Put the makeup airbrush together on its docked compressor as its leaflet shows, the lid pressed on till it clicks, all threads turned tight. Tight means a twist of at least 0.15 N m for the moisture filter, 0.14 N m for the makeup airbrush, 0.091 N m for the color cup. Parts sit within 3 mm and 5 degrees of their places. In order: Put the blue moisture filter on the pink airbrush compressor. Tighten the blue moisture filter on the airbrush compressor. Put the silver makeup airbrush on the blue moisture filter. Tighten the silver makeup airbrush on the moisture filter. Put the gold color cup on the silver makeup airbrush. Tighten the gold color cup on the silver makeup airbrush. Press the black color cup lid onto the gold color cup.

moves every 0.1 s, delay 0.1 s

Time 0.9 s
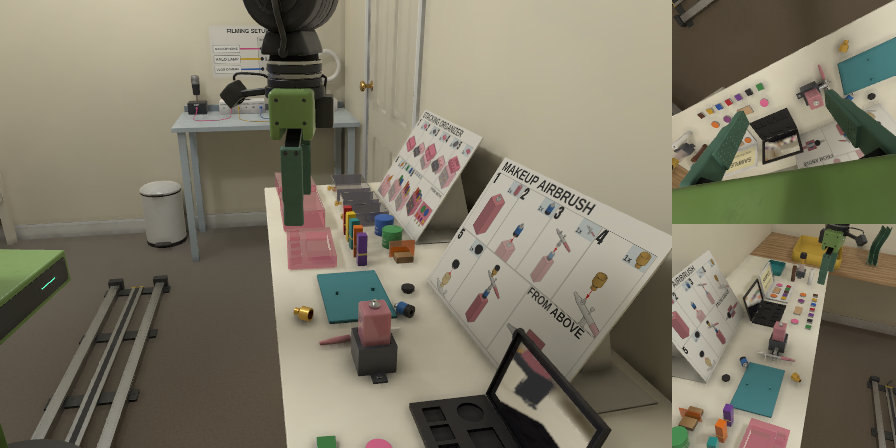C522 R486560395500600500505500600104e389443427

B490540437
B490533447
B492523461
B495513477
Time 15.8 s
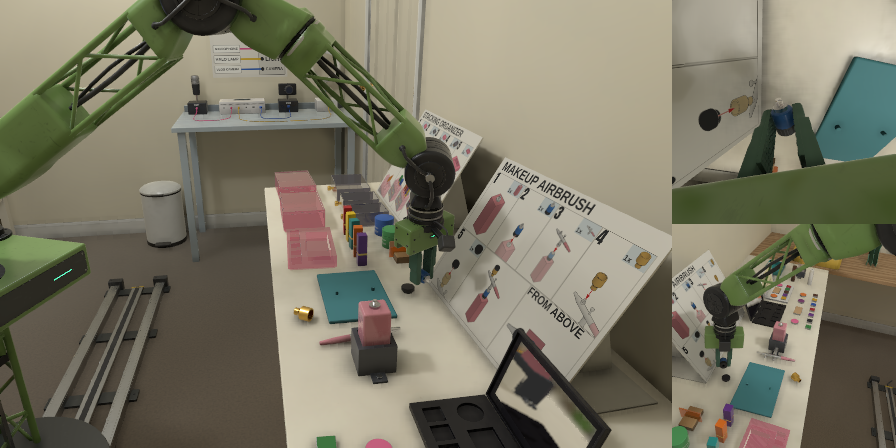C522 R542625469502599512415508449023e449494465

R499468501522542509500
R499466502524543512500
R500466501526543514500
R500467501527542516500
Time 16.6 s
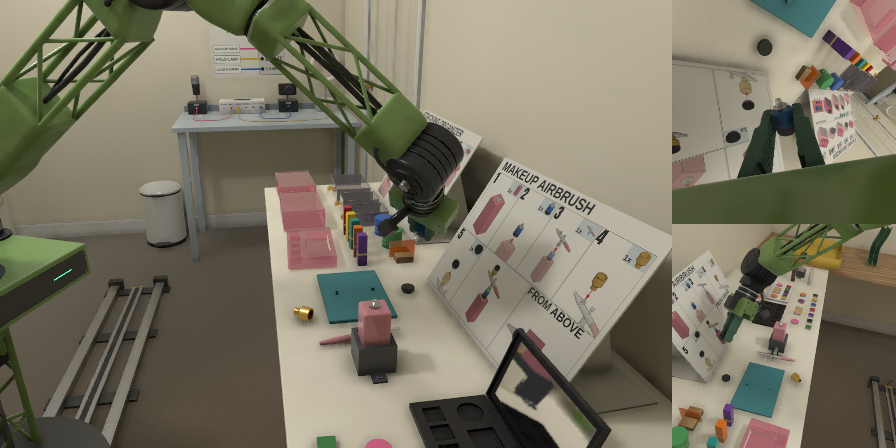C522 R540599469515572568427462556023e440485445

R484497486531533527500
R483499484531532528500
R483499483532531528500
R483499483532530528500
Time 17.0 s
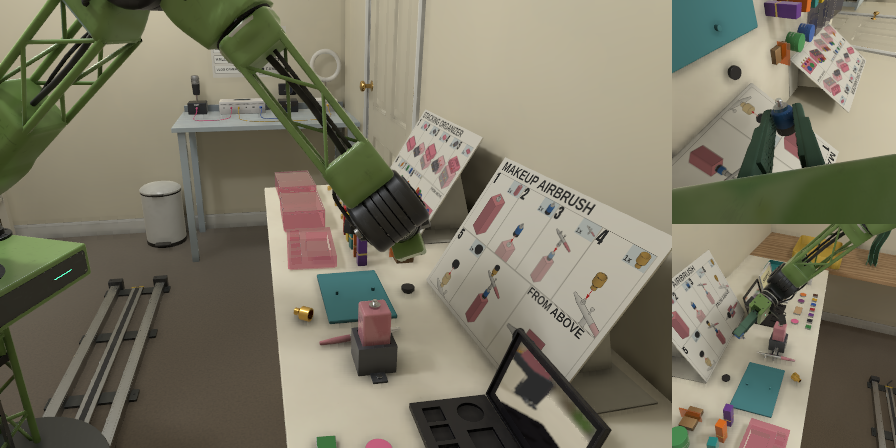C522 R534597463530546584480417552023e437485433

R483500482533529528500
R483500482534529528500
R483500480534528527500
R482499480535527526500
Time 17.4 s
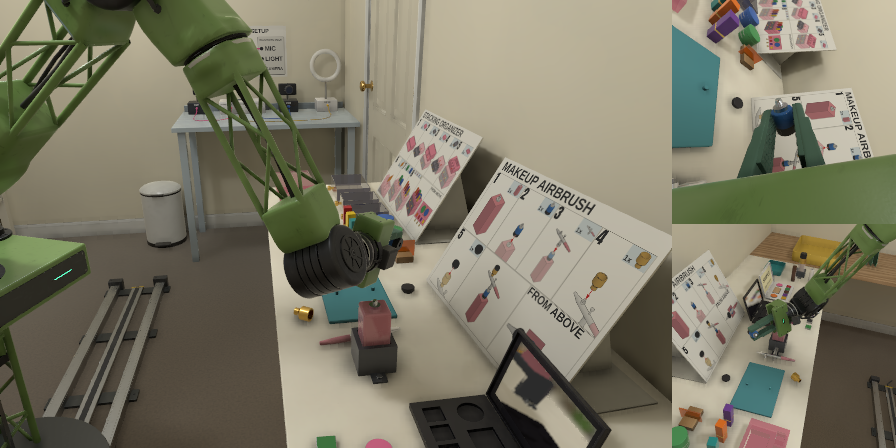C522 R526597456553521582532405503023e435486425

R482500479536527524500
R481501479537528523500
R481501478538528522500
R480501476539528519500
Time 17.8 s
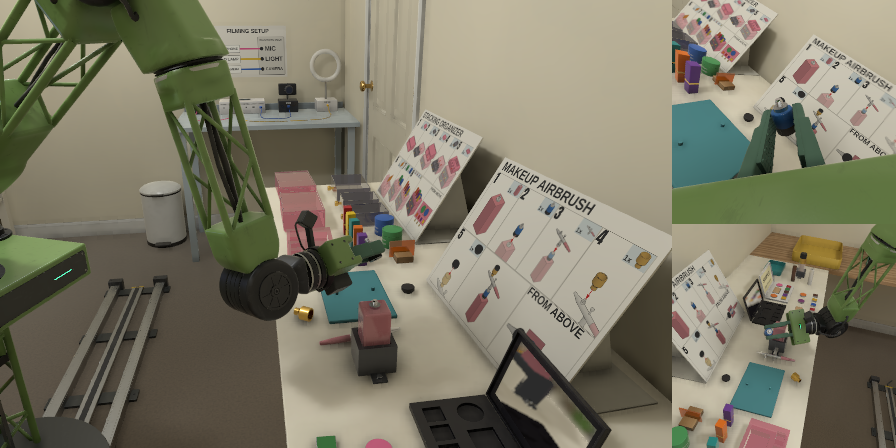C522 R518597447579505561550437440023e433485421

R479501476537528516500
R480502477534526513500
R483501483526520508500
R490502488517514504500
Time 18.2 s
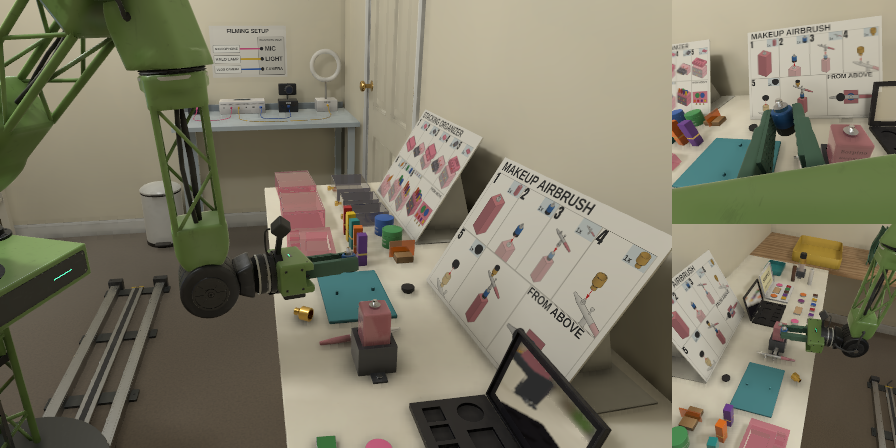C522 R509598436596501528528489405023e432483424

R496500495508507501500
R499499499
R501500500500500500500
R501500501
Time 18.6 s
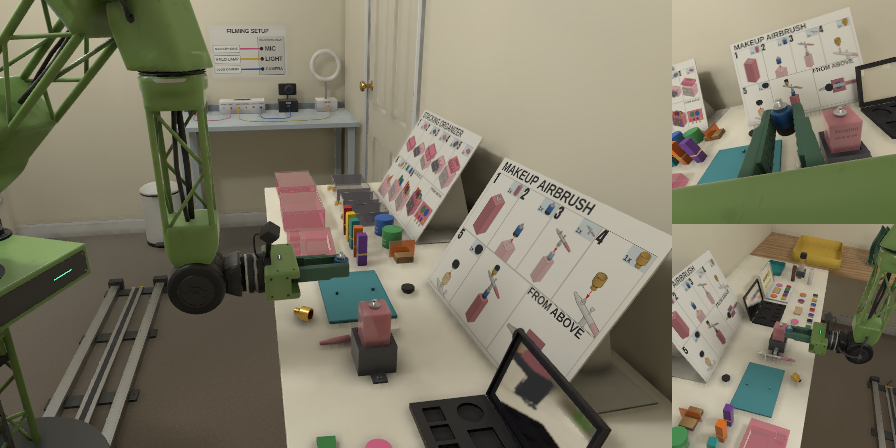C522 R507598434598500519519500402023e433483426

R501500500
R505499494
R510499486
R518499477
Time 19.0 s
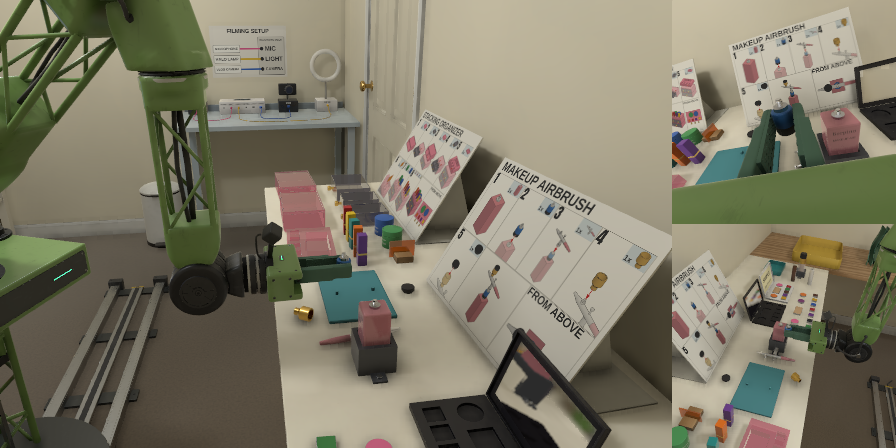C522 R509598432598500519519500402023e433483426

R523500469
R523501468
R519503473
R512505483
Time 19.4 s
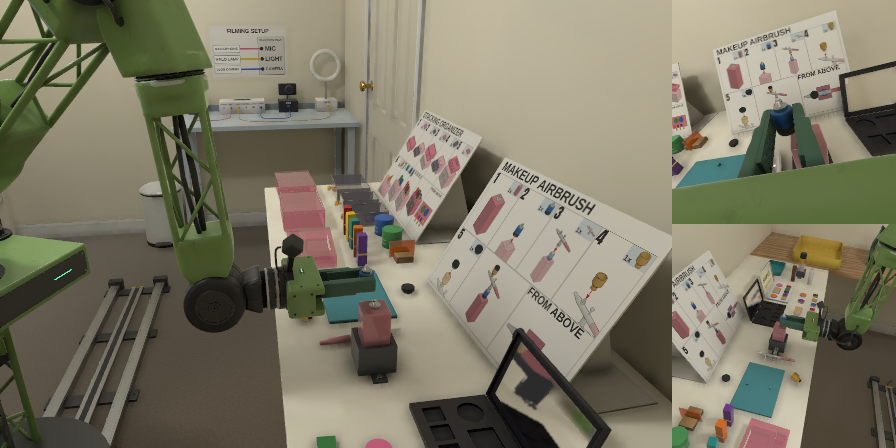C522 R518598420598500519519500402023e432485419

R505506493
R501503498
hold
hold
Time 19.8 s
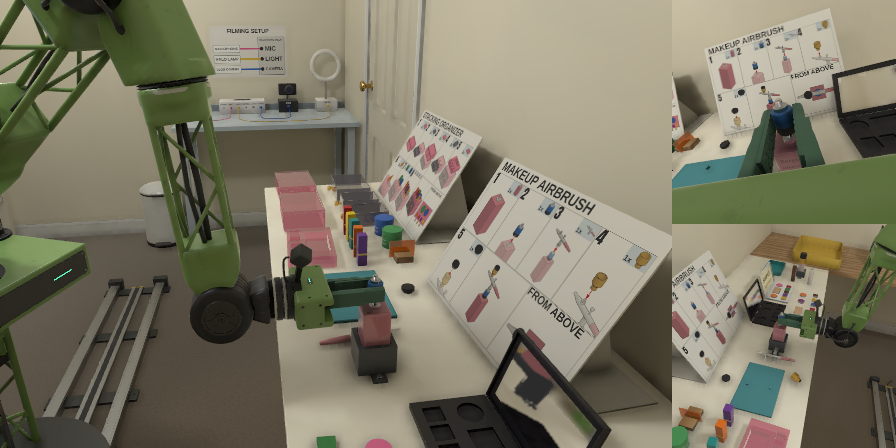C522 R520600417598500519519500402023e433487416

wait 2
R500501500
R500502500
R500503500
R499503500
R500503500
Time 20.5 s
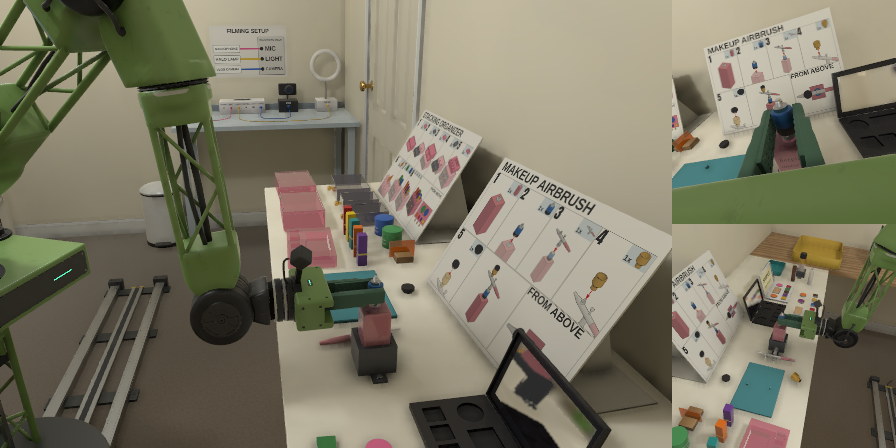C522 R520600417598500519519500402023e433488415

R500503500
R500504500
hold
hold
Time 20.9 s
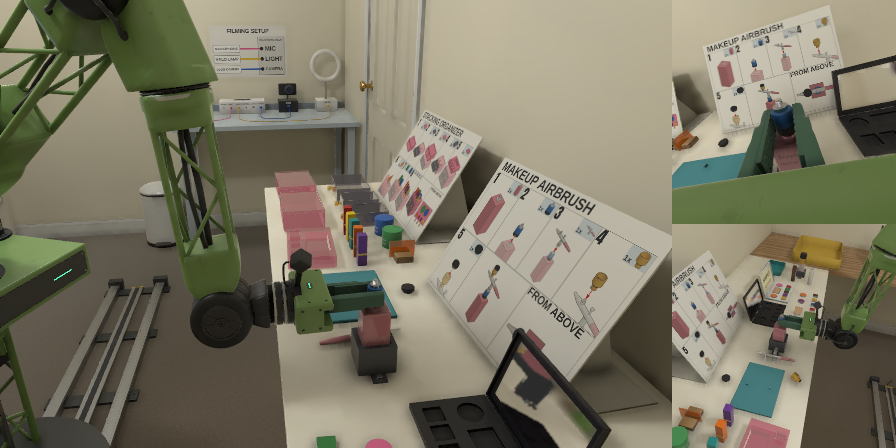C522 R520602417598500519519500402023e434489415

hold
R500500500500500500500
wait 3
R500500500500500500513
hold
hold
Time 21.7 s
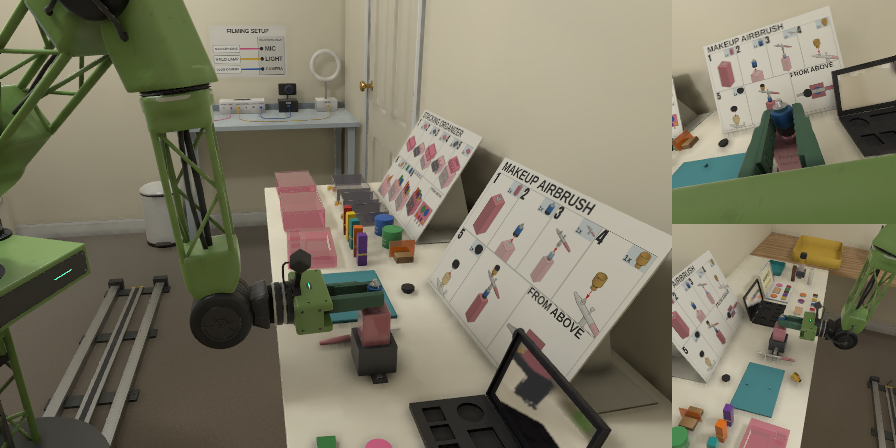C522 R520602417598500519519500402025e434489415

hold
R498501500
R494501499
R489500498497498500500
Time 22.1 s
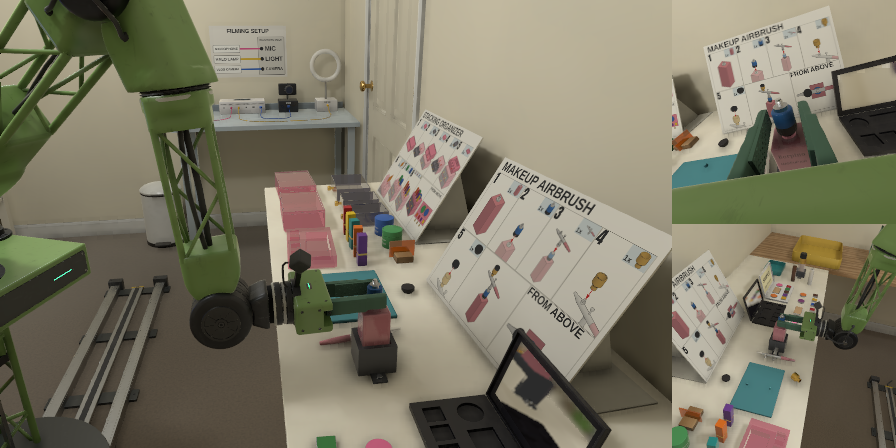C522 R520602417598500519519500402036e434489415

R486495498490494499500
R486490499482487496500
R490483502471480492500
R494480502463475489500
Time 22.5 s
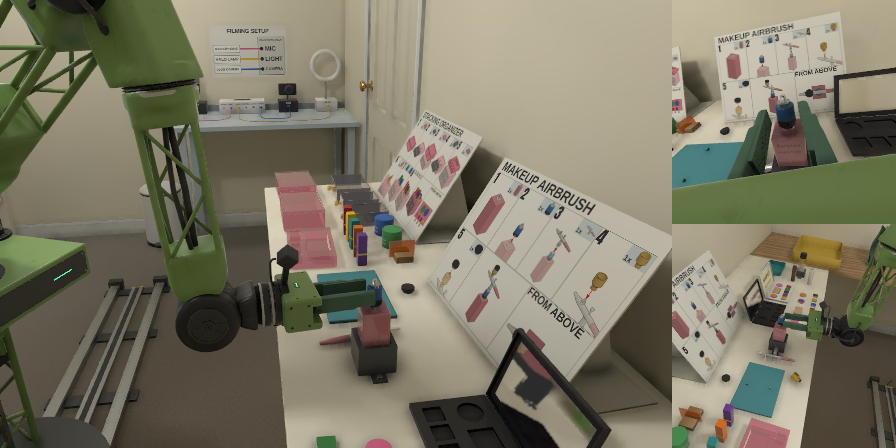C522 R515600417596501528528486405036e430487410

R495479503460473486500
R496483502460473485500
R497487502460473484500
R498491503461473483500
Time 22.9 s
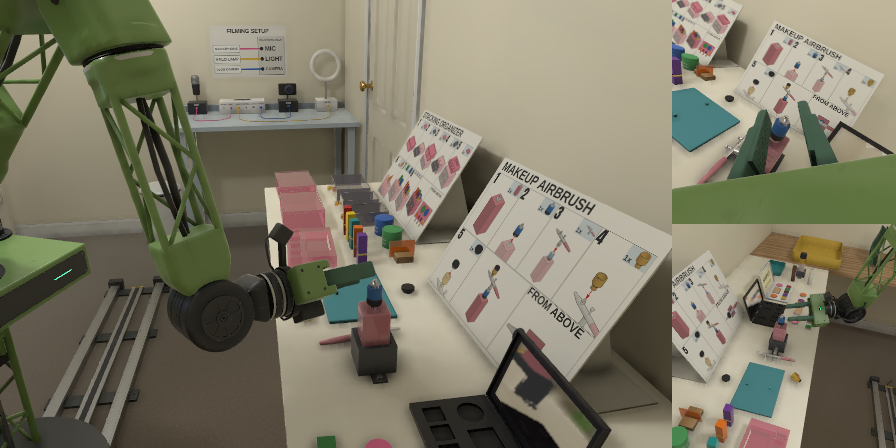C522 R512592418581509559549434443036e421481404

R499498502462472482500
R499502502462471481500
R501504501463470481500
R501504501465470482500
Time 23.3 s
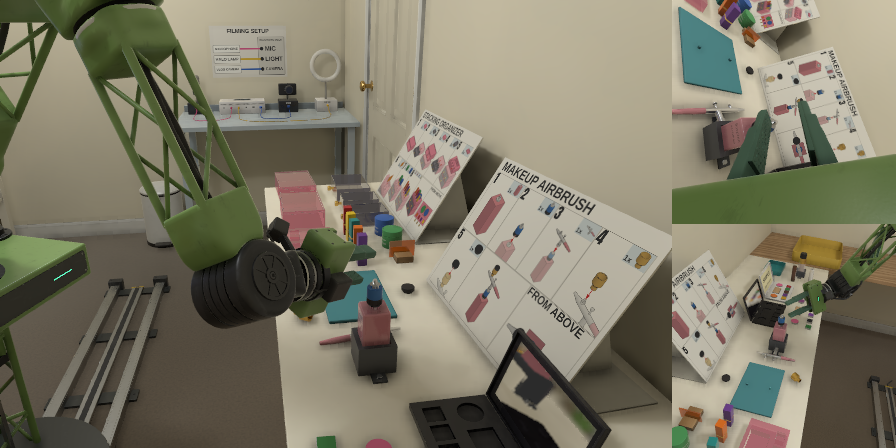C522 R512590419557530576536407509036e417477404

R501504500466469482500
R501504500466467482500
R501504500467466482500
R501504499468465483500
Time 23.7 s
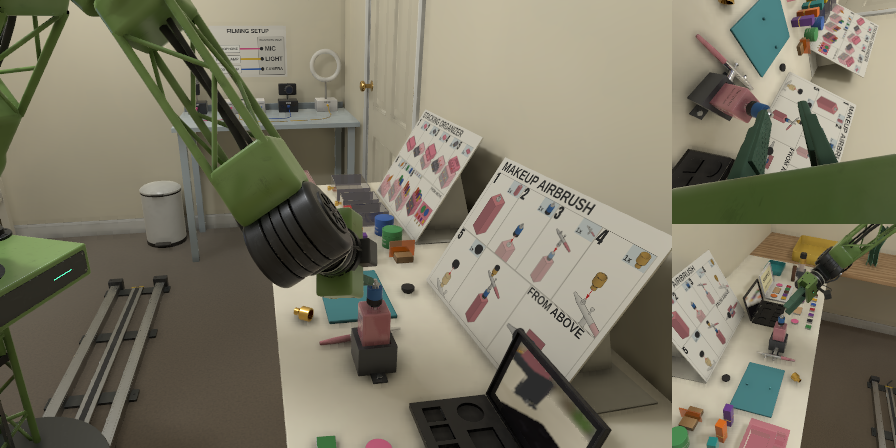C522 R512592419533557575493422563036e418475410

R501504499469463485500
R501504499470462486500
R502504498472461487500
R501502498473460489500
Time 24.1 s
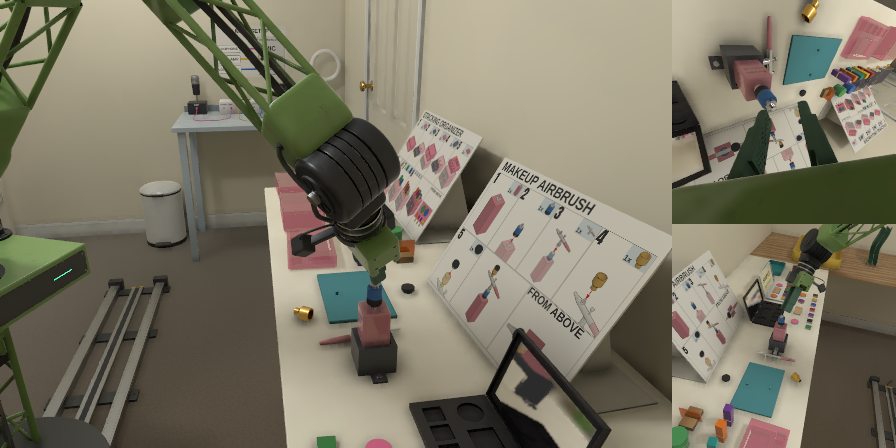C522 R513594418514582555440462571036e419472420

R502503498473458491500
R502503498474457492500
R502502498476457494500
R502502498479462497500
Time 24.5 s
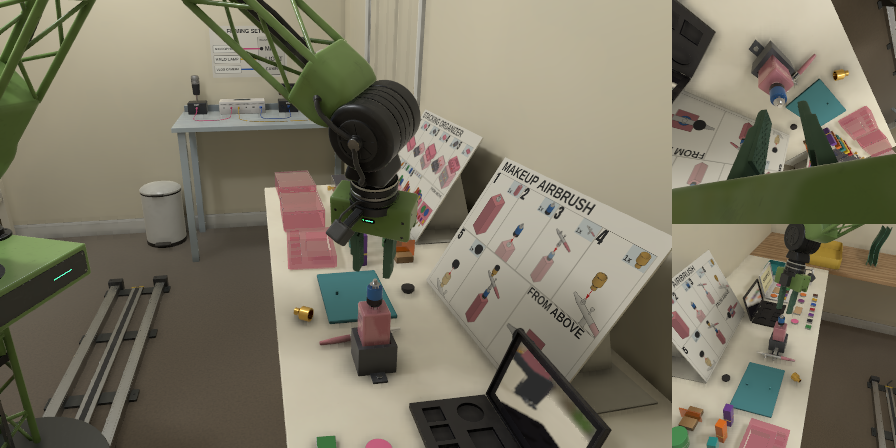C522 R513595417503596528407492536036e420469431

R502501499484471499500
R501501500490481500500
R499500500495491500500
hold
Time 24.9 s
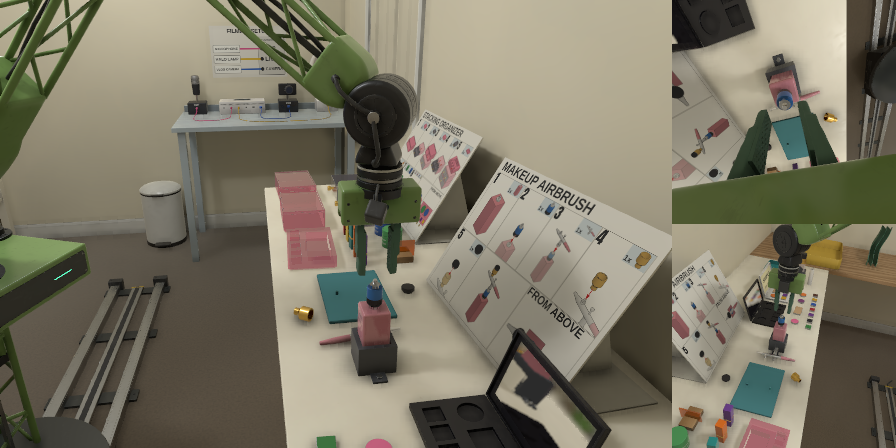C522 R514595416500600501401500485036e421468439

hold
hold
R500504500
R500509500
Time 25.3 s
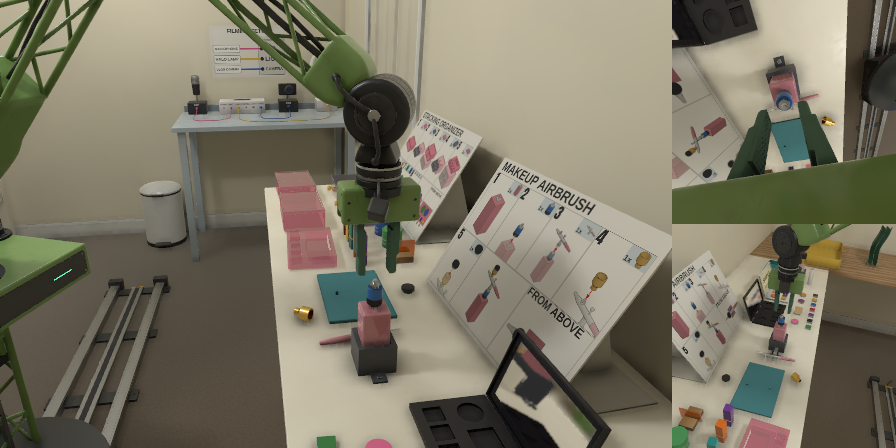C522 R514595416500600500402500483036e421468439

R500514500
R499518500
R499520500
R500520500
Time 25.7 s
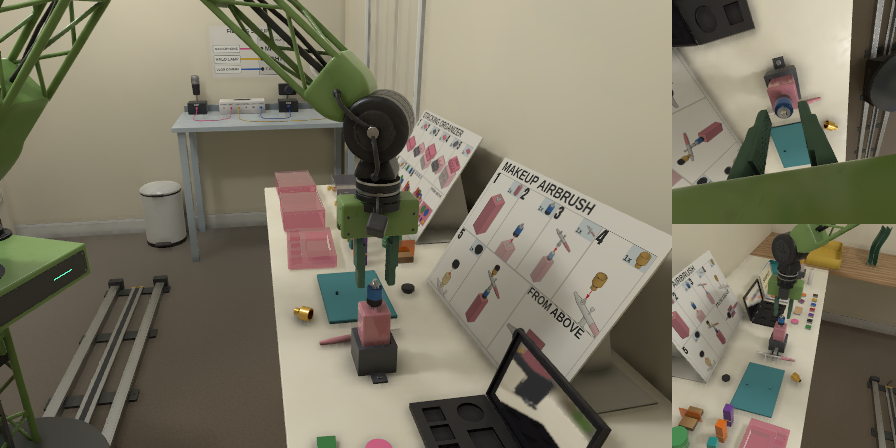C522 R514602416500600500402500483036e423470439

R500515500
R500510500500500500464
R500505500
hold
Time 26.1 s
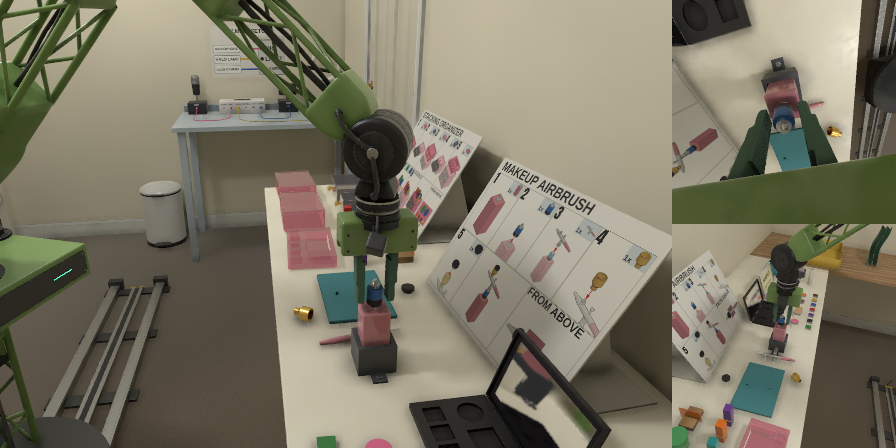C522 R514607416500600500402500483033e426472438

hold
hold
hold
R500500500500503500500
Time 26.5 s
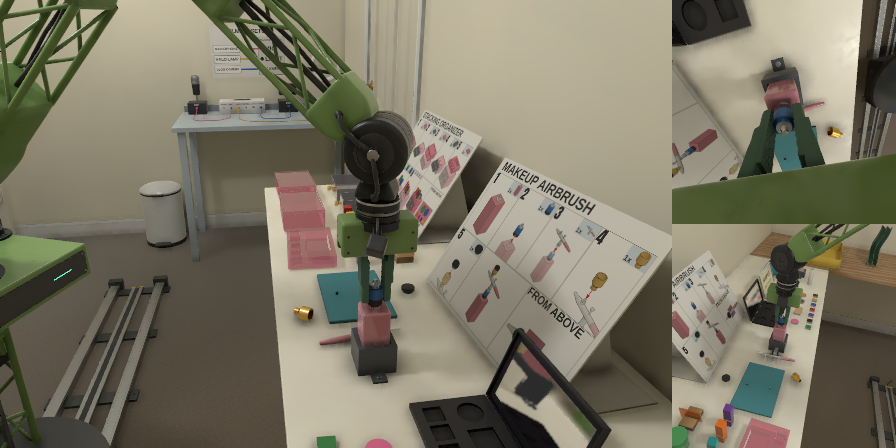C522 R514608416500600500402500483023e426473438

R500500500500517500500
R500500500500532500500
R500500500500540500500
R500500500500541500500
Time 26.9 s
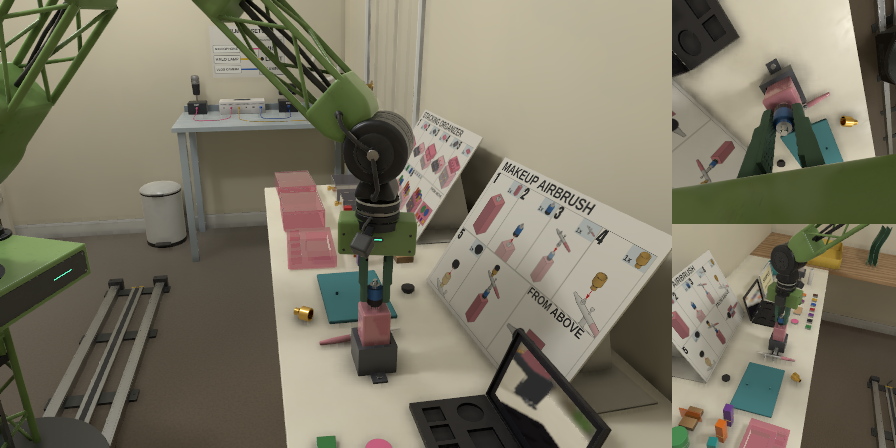C522 R514608416500600500401500514023e426473438

R500500500500541500500
R500500500500541500500
R500500500500541500500
R500500500500541500500
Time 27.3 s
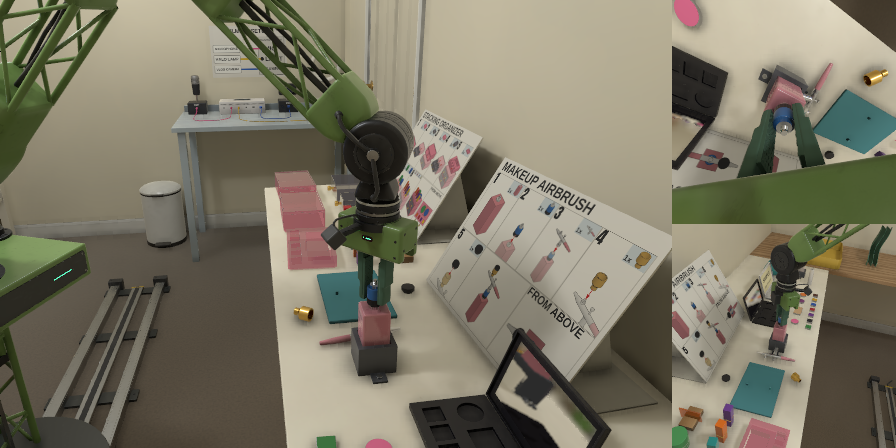C522 R514608416500600500427500569023e426473438

R500500500500541500500
R500500500500541500500
R500500500500541500500
R500500500500540500500
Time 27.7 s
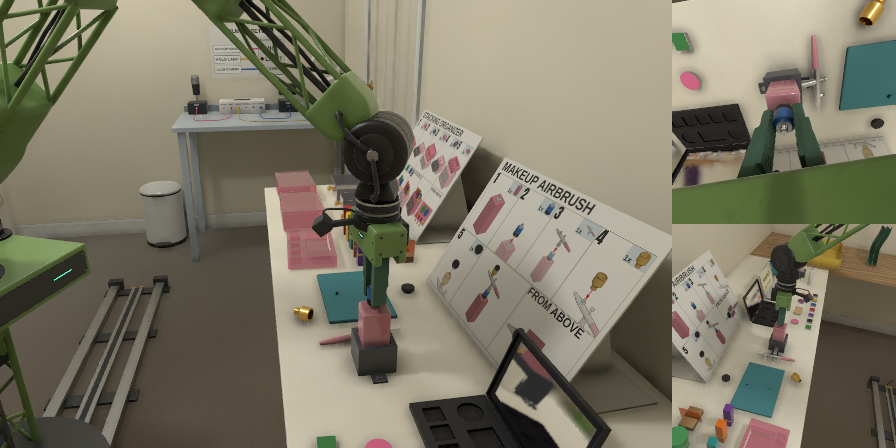C522 R514608416500600500479500598023e426473438

R500500500500540500500
R500500500500541500500
R500500500500541500500
R500500500500541500500
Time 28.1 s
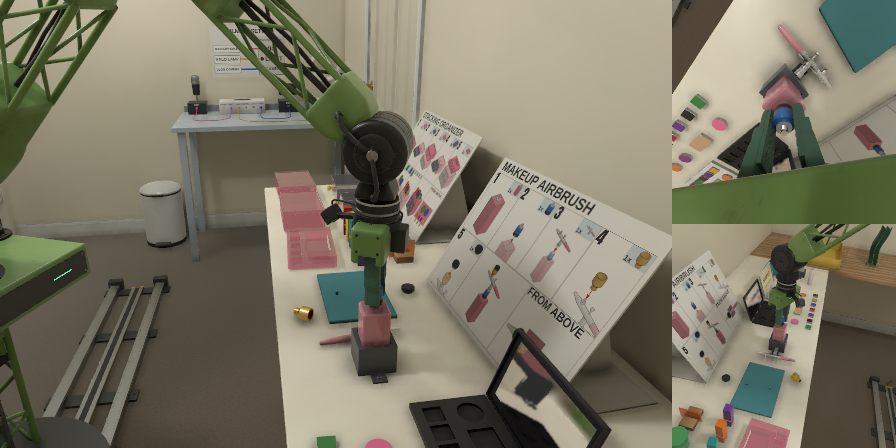C522 R514608416500600500539500592023e426473438

R499500500500541500500
R499500500500541500500
R500500500500541500500
R500500500500541501500
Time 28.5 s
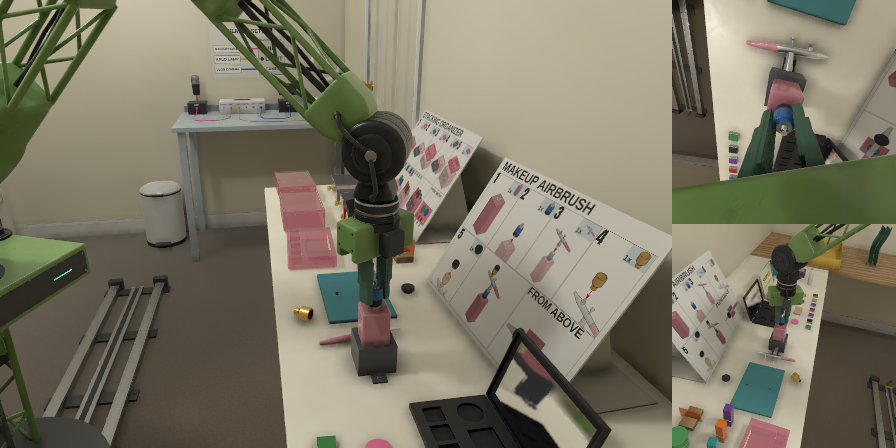C522 R514608416500600500580499560023e426472438

R500500500500541501500
R499500500500541500500
R499500500500541500500
R500500499500541500500
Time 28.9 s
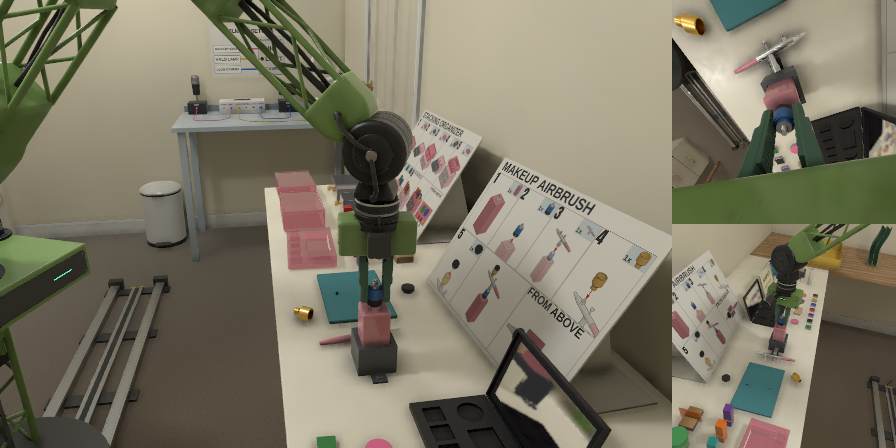C522 R514608416500600500600500496023e426473438

R500500499500541501500
R499500500500541501500
R499500500500541500500
R499500500500541500500
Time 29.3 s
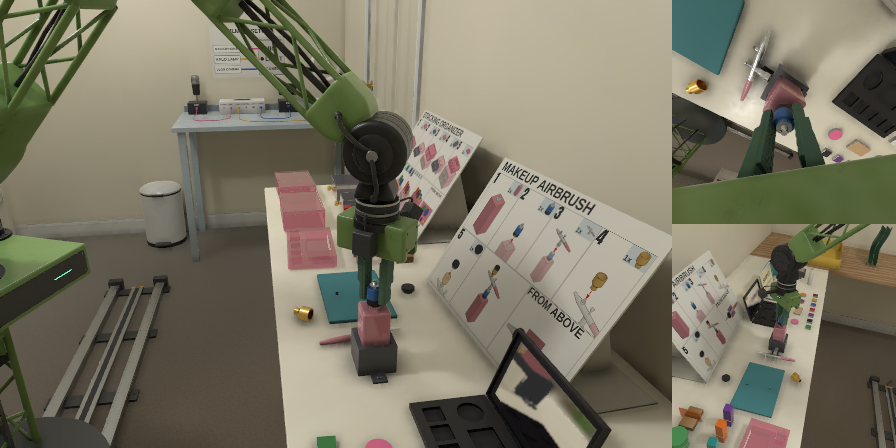C522 R514608416500600500580500439023e426473438

R500500500500541501500
R500500500500541501500
R500500500500541501500
R499500500500540500500
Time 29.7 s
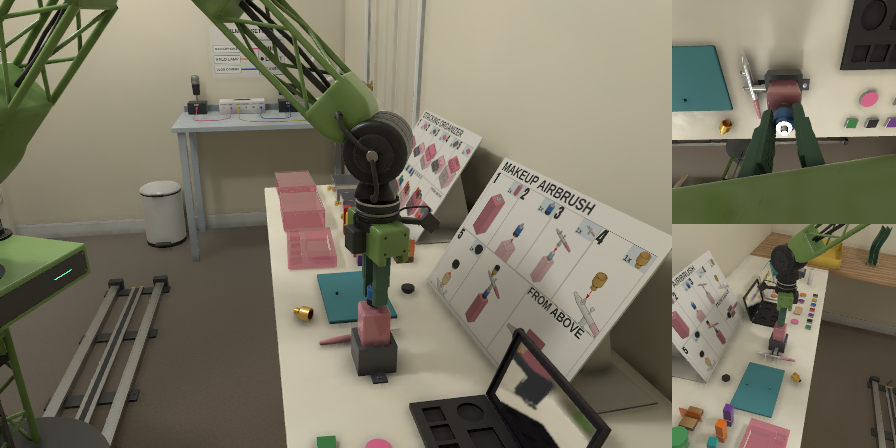C522 R514608416500600500531500405023e426473438

R499500500500530500500
R499500500500514500500
hold
hold
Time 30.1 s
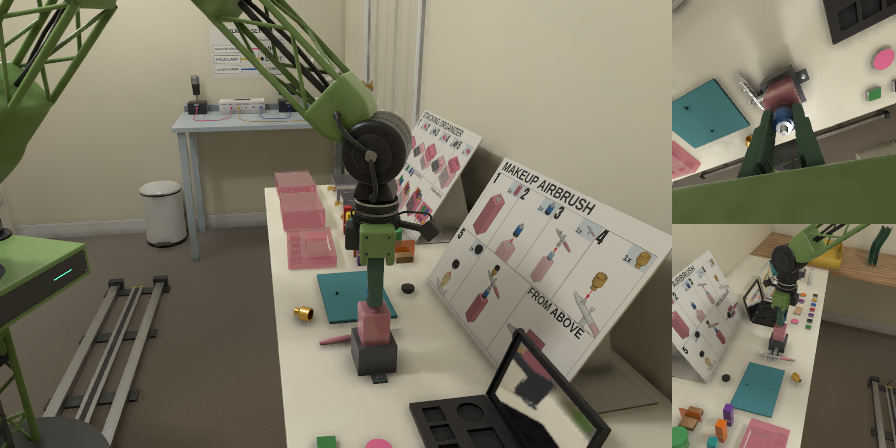C522 R514608416501600500496500400023e426472438

R500500500500500501512
hold
hold
hold
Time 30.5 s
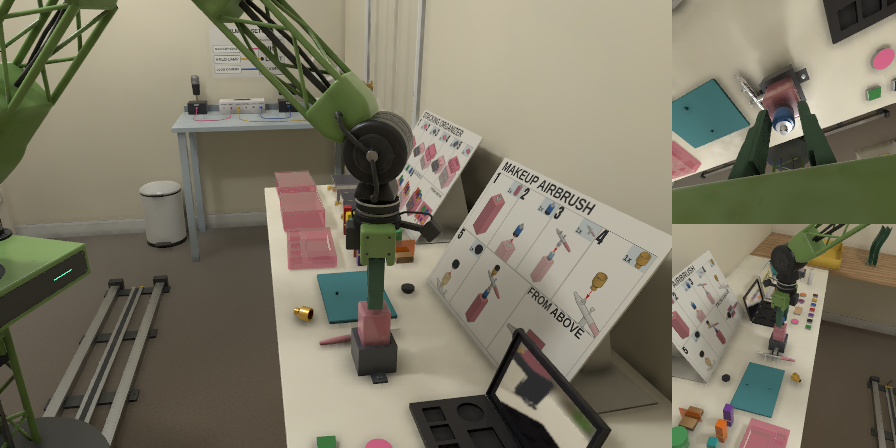C522 R514608416500600500496500400035e426473438

R500500500500496500500
R500500500500482500500
R500500500500467500500
R500500500500460500500
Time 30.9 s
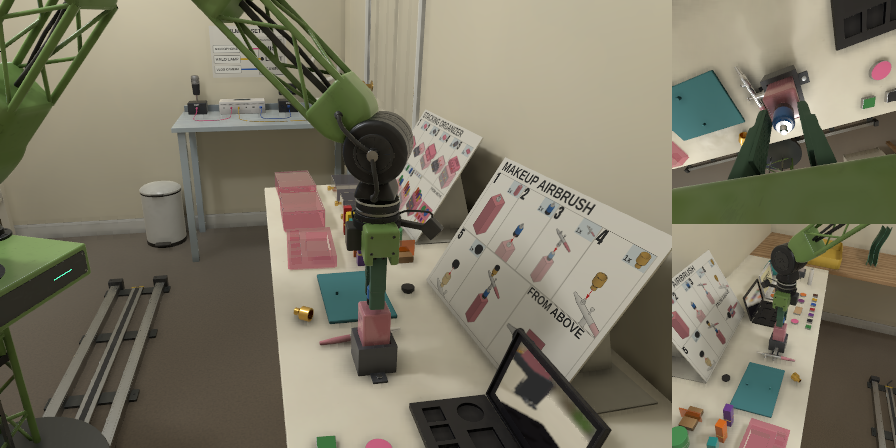C522 R514608416500600500514500401035e426473438

R500500500500459500500
R500500500500459500500
R500500500500459500500
R500500500500459500500
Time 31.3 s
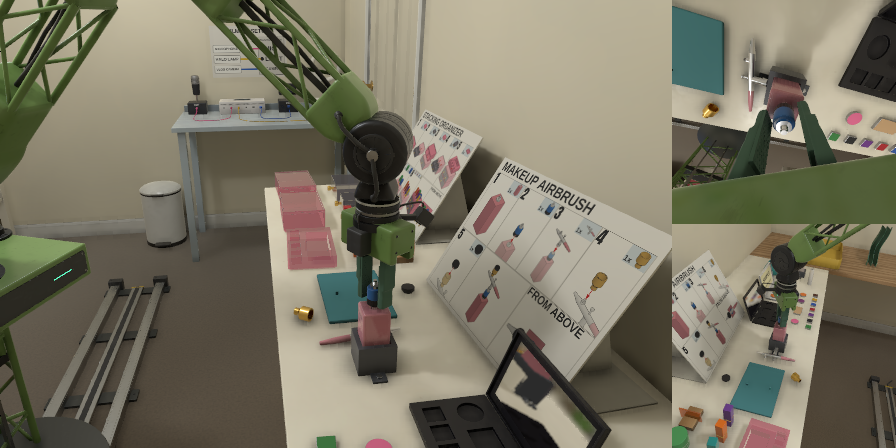C522 R514608416500600500568500427035e426473438

R500500500500459500500
R500500500500459500500
R500500500500459500500
R500500500500459500500
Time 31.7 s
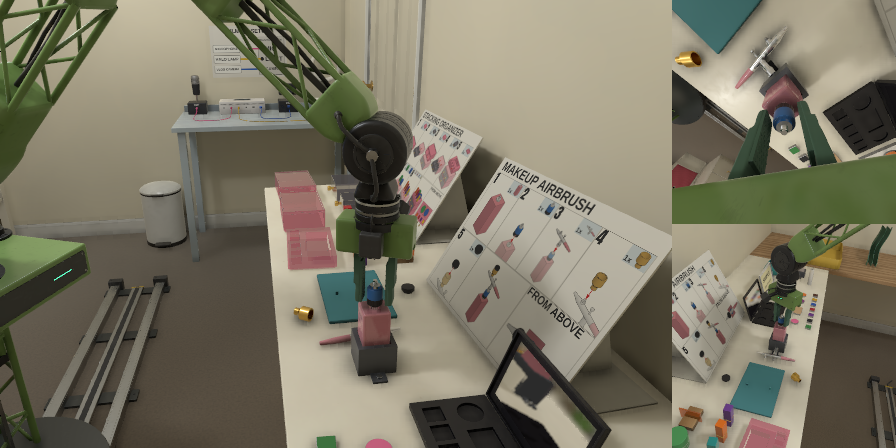C522 R514608416500600500598500479035e426473438

R500500500500460500500
R500500500500460500500
R500500500500459500500
R500500500500459500500
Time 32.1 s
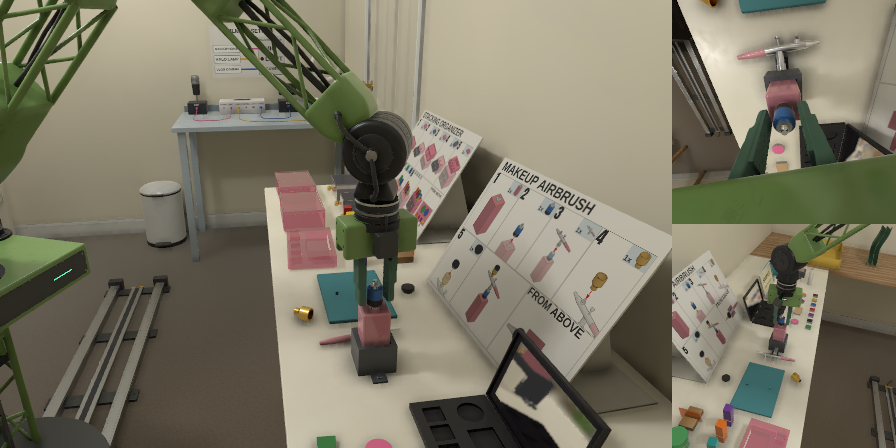C522 R514608416500600500592500538035e426473438

R500500500500459500500
R500500500500459500500
R500500500500459500500
R500500500500459500500
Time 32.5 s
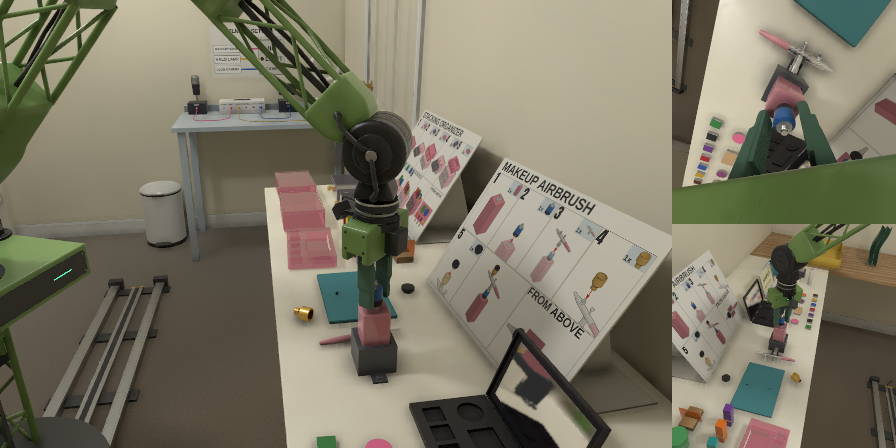C522 R514608416500600500554500584035e426473438

R500500500500459500500
R500500500500459500500
R500500500500459500500
R500500500500459500500
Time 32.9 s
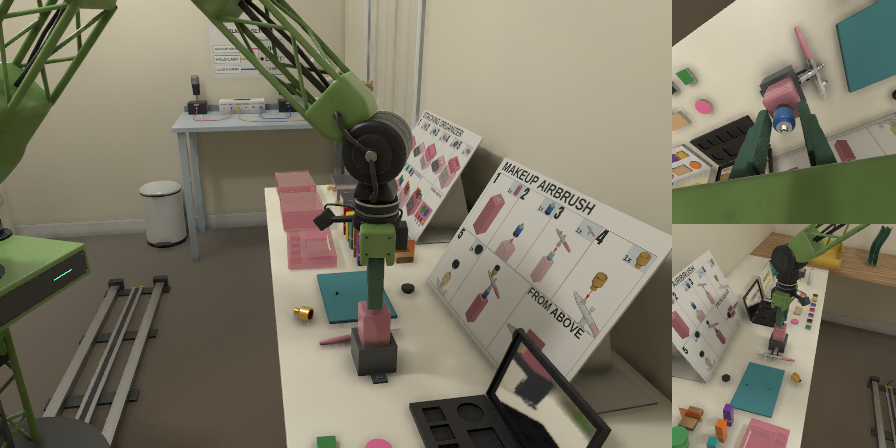C522 R514608416500600500496500600035e426473438

R500500500499460500500
R500500500499460500500
R500500500500459500500
R500500499500459500500
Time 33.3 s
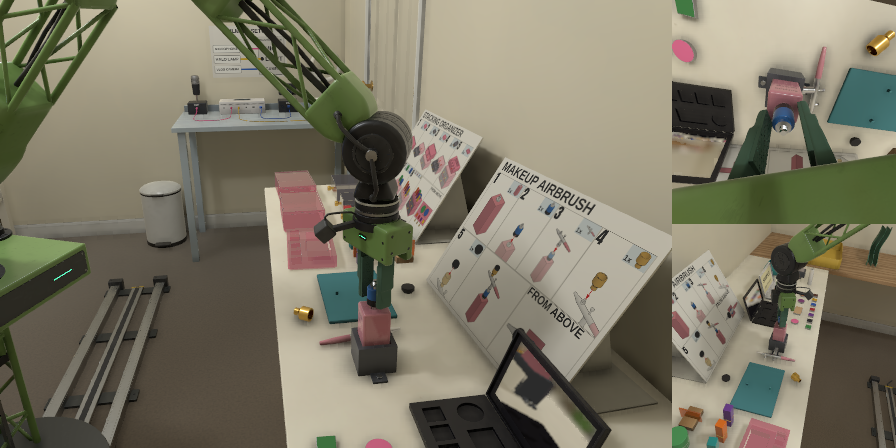C522 R514608416500600500440500580035e426473438

R500500500500459500500
R500500501500459500500
R500500500500459500500
R500500500500459500500
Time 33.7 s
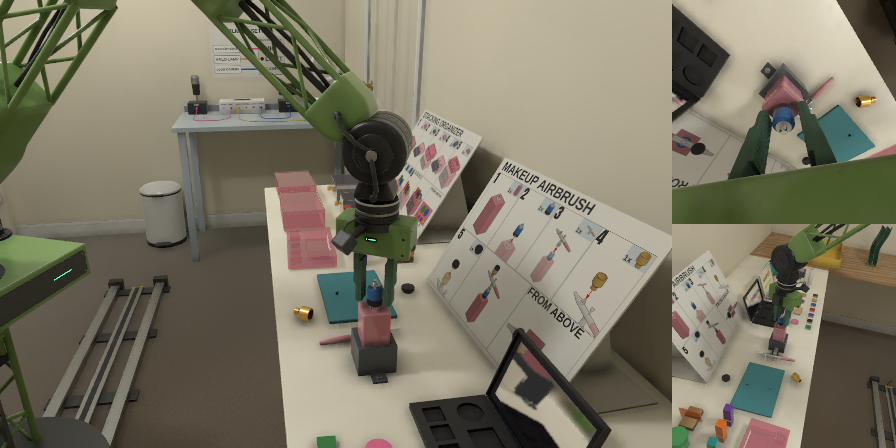C522 R514608416500600500405500531035e426473438

R500500500500460500465
R500500500500471500500
hold
hold
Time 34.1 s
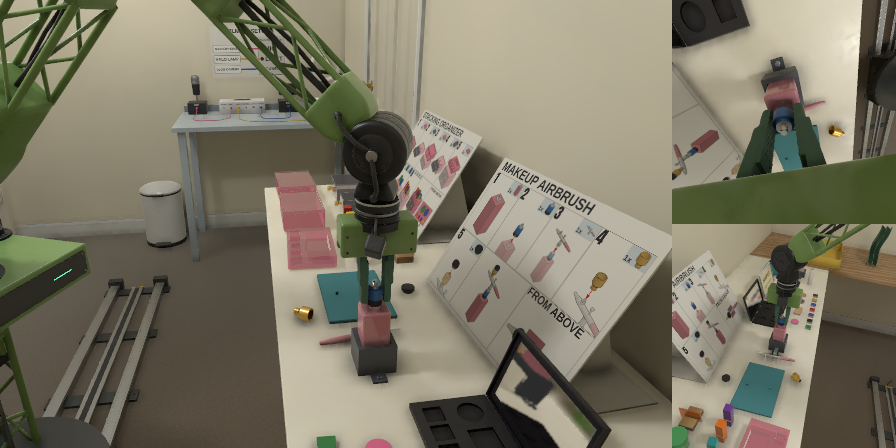C522 R514608416500600500401500483024e426473438

hold
R500500500500512500500
R500500500500528500500
R500500500500538500500
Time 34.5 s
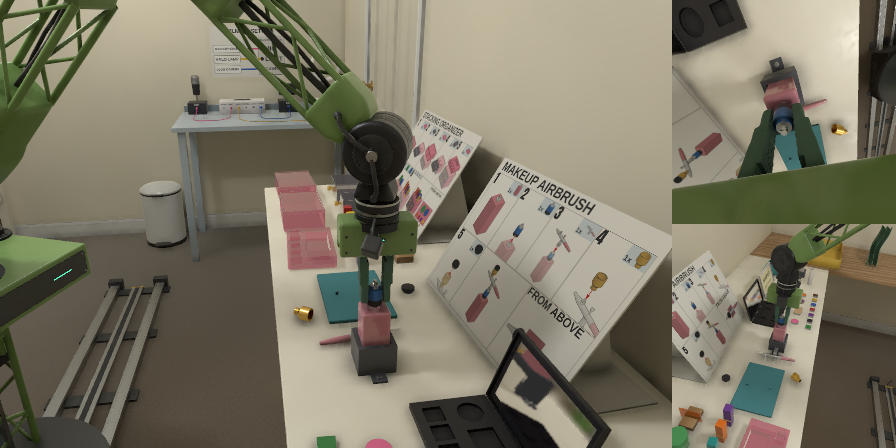C522 R514608416500600500400500495023e426473438

R500500500500541500500
R500500500500541500500
R500500500500541500500
R500500500500541500500
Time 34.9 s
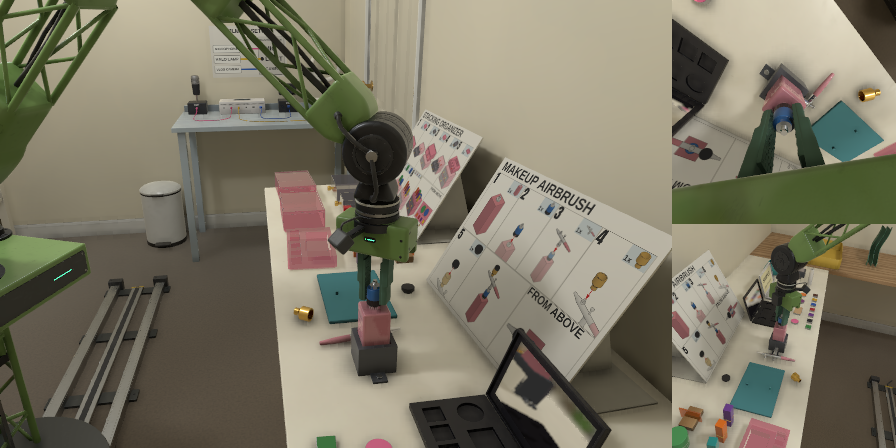C522 R514608416500600500415500553023e426473438

R500500500500541500500
R500500500500541500500
R499500500500541500500
R499500500500541500500
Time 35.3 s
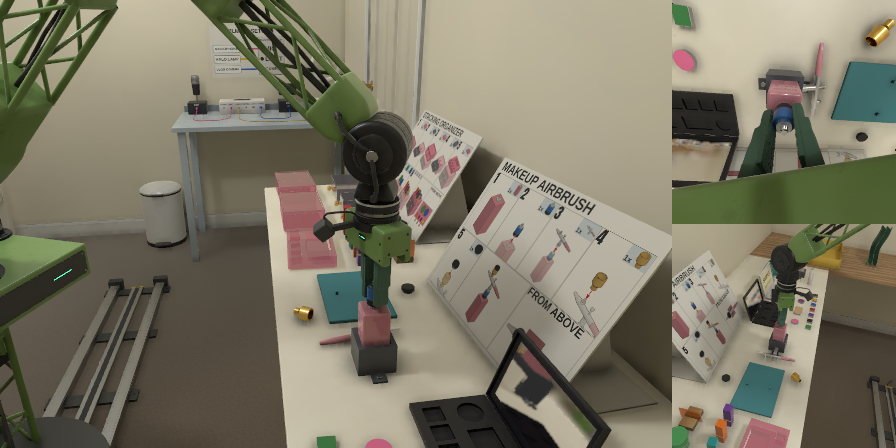C522 R514608416500600500460500592023e426473438

R500500500500541500500
R500500500500541501500
R500500500500541501500
R499500500500541500500
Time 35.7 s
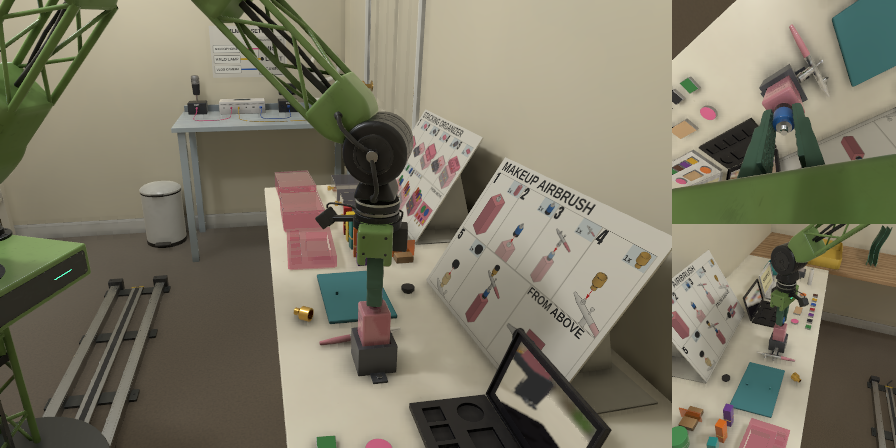C522 R514608416500600500520500598023e426473438

R499500500500541500500
R500500500500541500500
R500500500500541501500
R500500500500541500500
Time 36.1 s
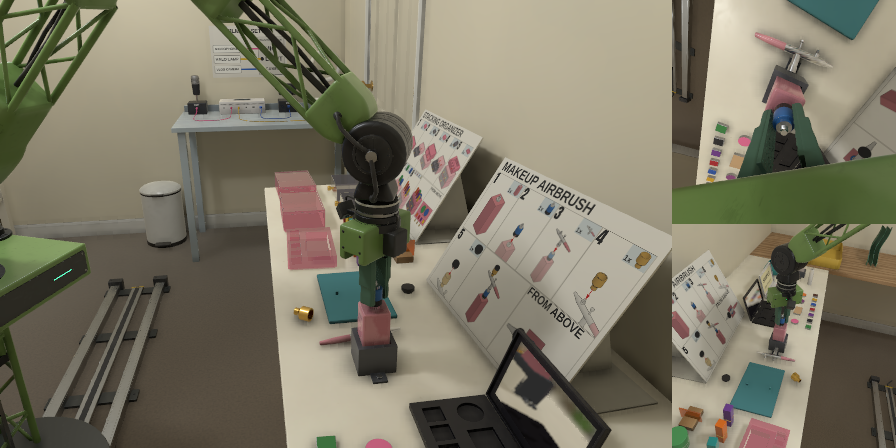C522 R514608416500600500572500569023e426473438

R500500500500541500500
R500500500500541500500
R500500500500540500500
R499500500500540500500
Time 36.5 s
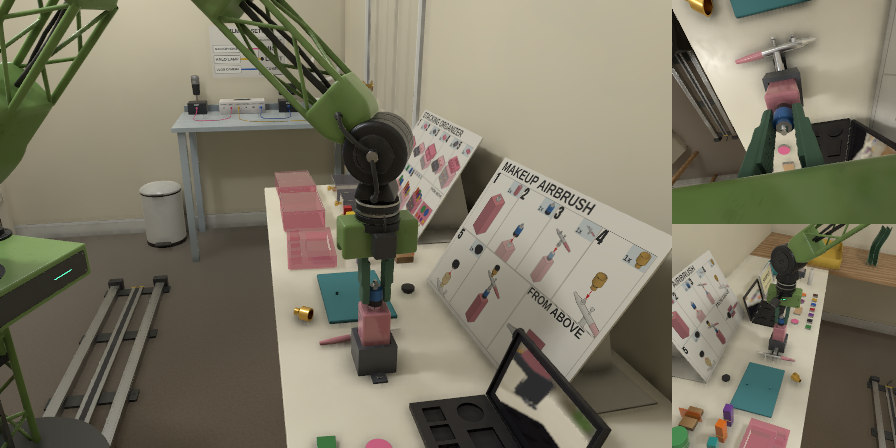C522 R514608416500600500599500515023e426473438

R499500500500541500500
R500500500500541500500
R500500500500541501500
R500500500500541501500
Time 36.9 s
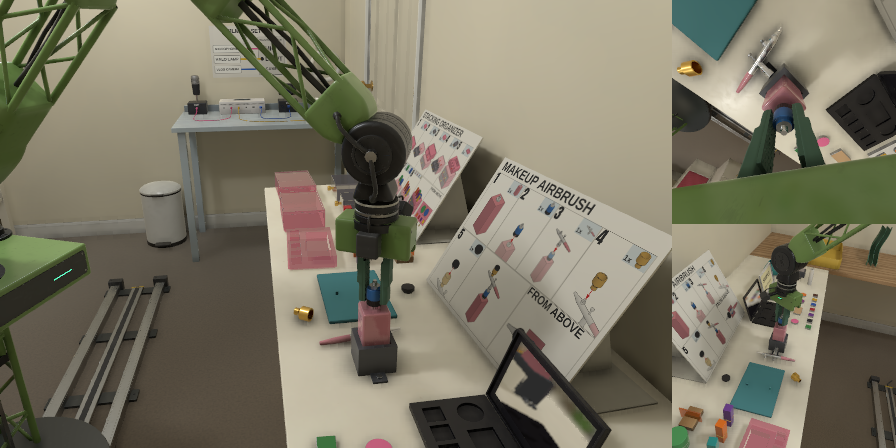C522 R514608416500600500590500457023e426473438

R499500500500541500500
R499500500500541500500
R500500500500541500500
R500500500500541500500
